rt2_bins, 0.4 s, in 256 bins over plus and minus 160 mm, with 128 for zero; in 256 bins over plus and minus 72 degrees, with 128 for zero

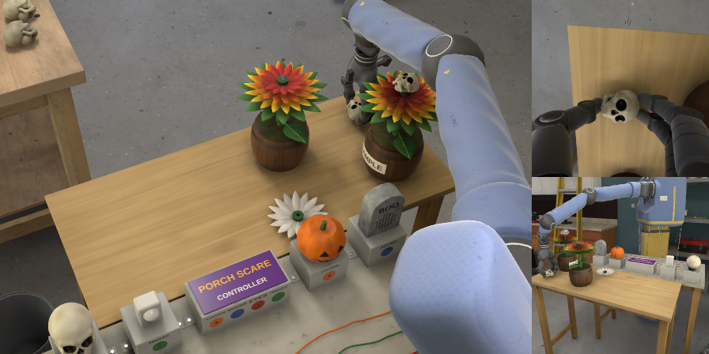R 626 -1034 35, 0 0 -100, -84 54 0, 52, tips 0 -38 176, 15 37 178, -15 37 178. Base. Camera 99 415 1499, 32 -57 -76, -86 -51 2

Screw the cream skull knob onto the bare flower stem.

0 145 137 170 122 123 128 192 128 128 128 128 128 128 128 128 128 128 128 128
